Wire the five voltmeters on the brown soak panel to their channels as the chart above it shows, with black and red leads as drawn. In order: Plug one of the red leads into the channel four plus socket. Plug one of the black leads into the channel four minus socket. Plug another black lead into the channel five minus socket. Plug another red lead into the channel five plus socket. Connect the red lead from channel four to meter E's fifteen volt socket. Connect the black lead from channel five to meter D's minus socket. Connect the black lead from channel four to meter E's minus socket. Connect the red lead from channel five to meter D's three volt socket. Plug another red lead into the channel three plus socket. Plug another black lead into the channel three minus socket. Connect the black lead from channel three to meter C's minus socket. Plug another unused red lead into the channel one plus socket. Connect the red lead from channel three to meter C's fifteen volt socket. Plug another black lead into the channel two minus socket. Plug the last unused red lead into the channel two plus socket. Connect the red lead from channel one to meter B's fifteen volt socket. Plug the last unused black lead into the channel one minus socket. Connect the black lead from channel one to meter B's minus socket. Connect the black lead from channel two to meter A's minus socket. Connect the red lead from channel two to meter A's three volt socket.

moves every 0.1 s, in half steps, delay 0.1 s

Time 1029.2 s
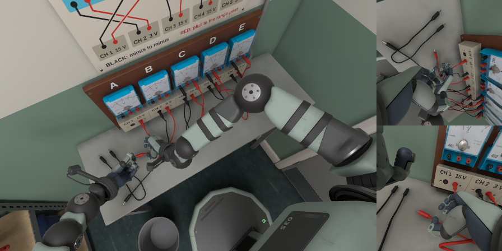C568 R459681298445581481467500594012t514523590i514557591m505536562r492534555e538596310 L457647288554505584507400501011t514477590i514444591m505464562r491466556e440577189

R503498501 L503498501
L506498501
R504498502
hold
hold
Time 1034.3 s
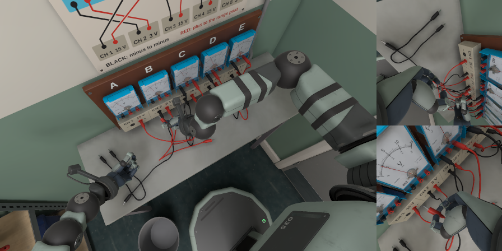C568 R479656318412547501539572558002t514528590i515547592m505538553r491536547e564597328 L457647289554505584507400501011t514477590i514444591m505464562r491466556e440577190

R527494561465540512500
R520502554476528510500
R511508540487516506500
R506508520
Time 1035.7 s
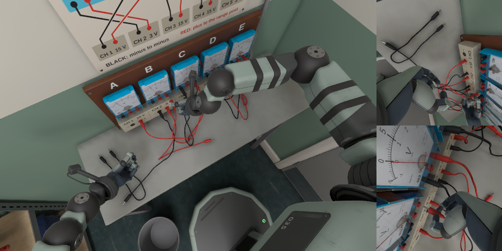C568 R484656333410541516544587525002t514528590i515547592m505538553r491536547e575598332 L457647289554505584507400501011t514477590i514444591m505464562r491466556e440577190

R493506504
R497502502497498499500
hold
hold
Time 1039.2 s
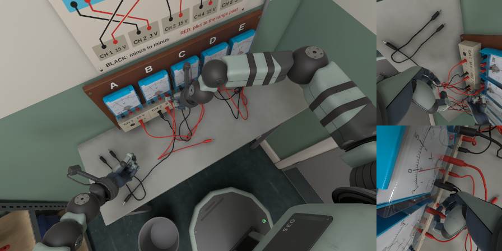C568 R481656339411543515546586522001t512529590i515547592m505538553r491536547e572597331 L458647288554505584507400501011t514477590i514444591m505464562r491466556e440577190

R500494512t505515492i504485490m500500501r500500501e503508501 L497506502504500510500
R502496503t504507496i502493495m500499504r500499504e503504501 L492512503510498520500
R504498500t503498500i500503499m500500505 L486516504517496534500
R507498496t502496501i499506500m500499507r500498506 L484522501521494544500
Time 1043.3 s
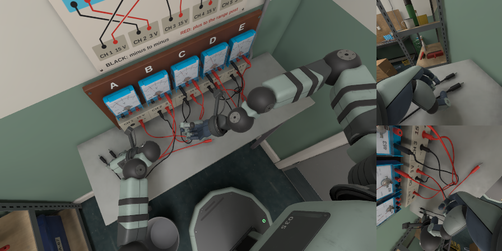C568 R492647308400505498505600505011t514523591i514556591m505536562r492534555e598603333 L432680293459581542571500570011t514477590i514444591m505464562r491466556e465640218

L454542524500496500500
L457542522
L479532511
L494520502
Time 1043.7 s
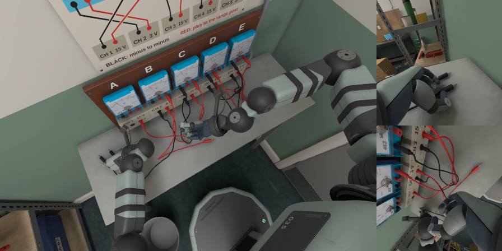C568 R492647308400505498505600505011t514523591i514556591m505536562r492534555e598603333 L425687297458581541570500571011t514477590i514444591m505464562r491466556e464635224

L501512497
L502508496
hold
hold
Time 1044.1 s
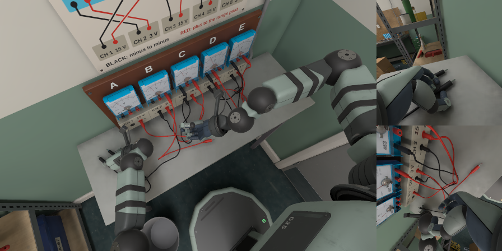C568 R492647308400505498505600505011t514523591i514556591m505536562r492534555e598603333 L424689298458581541570500571011t515477590i514444591m505464562r491466556e465634226

L502506496
L502504496t500499500i500501500
Lt500496500i501505500
hold
Lt500496500i501505500
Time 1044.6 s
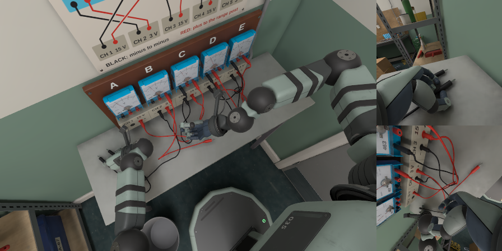C568 R492647308400505498505600505011t514523591i514556591m505536562r492534555e598603333 L424689298458581541570500571010t515477590i515445591m505464562r491466556e465634226

Li500505500
Li500505500
Lt499500500i500503500
Li500501499
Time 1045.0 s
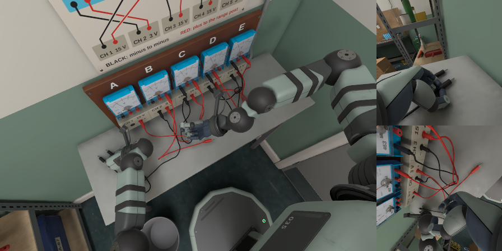C568 R492647308400505498505600505011t514523591i514556591m505536562r492534555e598603333 L424689298458581541570500571003t515473590i515451592m505464562r491466556e465634226

Lt500497499i501503498m500500498r500500498
Lt500495498i501505497m500500497
Lr500500497
Lt501493498i501506498m500500497
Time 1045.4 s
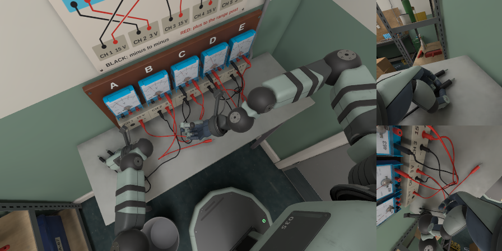C568 R492647308400505498505600505011t514523591i514556591m505536562r492534555e598603333 L424689298458581541570500571003t515473590i516452591m505464560r491466554e465634225

Lr501500498
L502502499m500500497r501500498
Li501506497r500500498
Lt500496498i501505497
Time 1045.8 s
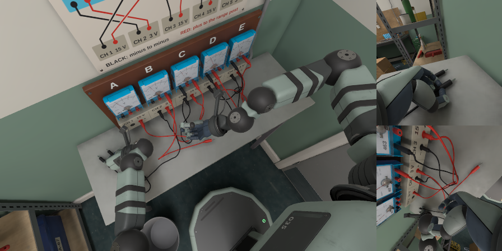C568 R492647308400505498505600505011t514523591i514556591m505536562r492534555e598603333 L424689298458581541570500571001t515472590i516452592m506464557r492466552e465634225

Lt500499499i500502499m500500501r500500501
Lt500501500i500499500
hold
Lt500501500i500499500
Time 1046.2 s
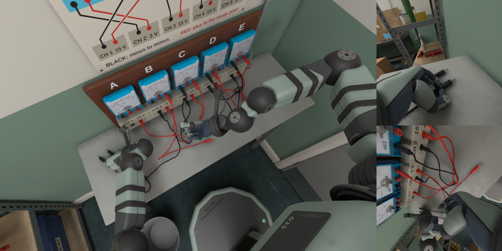C568 R492647308400505498505600505011t514523591i514556591m505536562r492534555e598603333 L424689298458581541570500571003t515473590i516452592m506464557r492466552e465634226

Lt500501500i500499500
Lt500504501i500497500
Lt500505501i499496500
hold
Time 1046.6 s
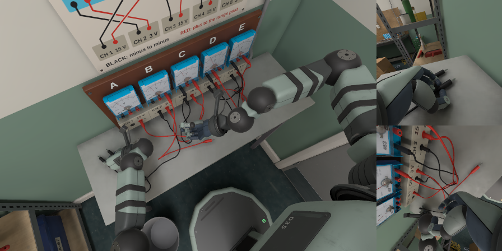C568 R492647308400505498505600505011t514523591i514556591m505536562r492534555e598603333 L424689298458581541570500571006t515475590i516449592m506464557r492466552e465634226

Lt500503500i500499500
hold
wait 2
L499502498t499500500
L497502502t499499500i500502500m500500505r500500504
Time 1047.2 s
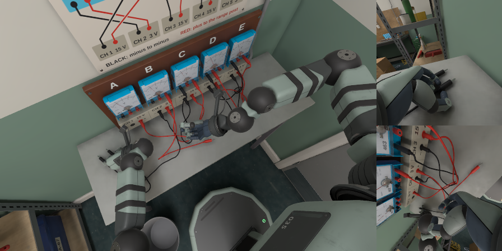C568 R492647308400505498505600505011t514523591i514556591m505536562r492534555e598603333 L424689298458581541570500571011t515478590i515447592m506464557r492466552e465634226

Lt499496500i500505500
Lt500496501i500505500r500500503
Lt500496500i500505500
Lt500496500i501505500
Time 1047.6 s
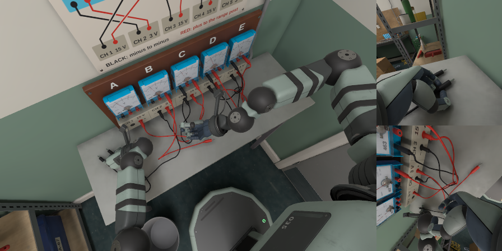C568 R492647308400505498505600505011t514523591i514556591m505536562r492534555e598603333 L424689299458581541570500571006t515476590i515451592m506464562r492467555e465634227

Lt499500499i500501499
Lt500498499i501503498m500500499r500500499
Lt500496498i501505497m500500497r500500498
Lt500493498i501507497r500500497
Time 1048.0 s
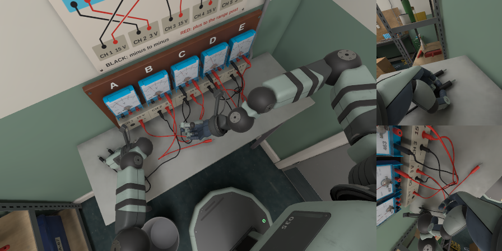C568 R492647308400505498505600505011t514523591i514556591m505536562r492534555e598603333 L424689299458581541570500571004t515475590i516453592m506464562r492467555e465634227

Li501507497m500500497
Lt501493498m500500497r500500498
Lr500500498
Lm500500497r500500498
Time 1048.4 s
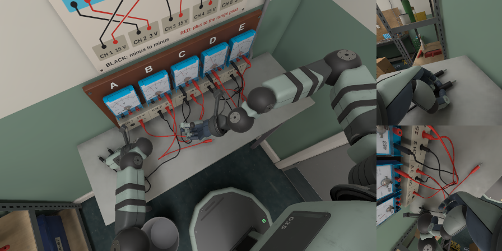C568 R492647308400505498505600505011t514523591i514556591m505536562r492534555e598603333 L424689299458581541570500571002t515474590i516454592m506464558r492467552e465634226

L501500497t500492497i501508495r500500498
L506486491503500501500t501486493i502513491m500500498r500499498
L513470487507502500500t502483491i504516489m500499498r500499498
L521458484520508502500t502487494i503512492r500499498
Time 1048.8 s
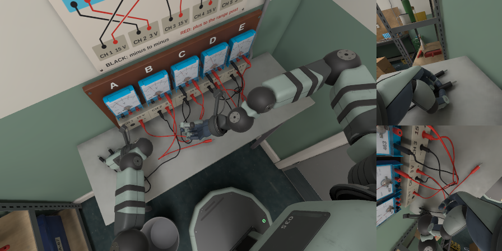C568 R492647308400505498505600505011t514523591i514556591m505536562r492534555e598603333 L425688298458580542570499571002t514473590i516454592m506464555r492466549e464634225

L526456486534514502500t502492497i502508495m500499498r500499498
L529464489544518498500
L529472494545522493500t502489495i501510493r500499499
L528480499545524488500t503490495i497508494r500499499
